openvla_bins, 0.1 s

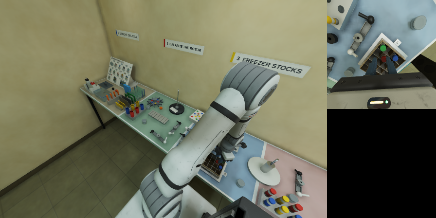R 338 300 741, 0 74 67, 11 67 -74, 27. Base. Camera 1580, 0 -74 -67

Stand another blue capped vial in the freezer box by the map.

138 118 137 128 128 128 62 128 128 128
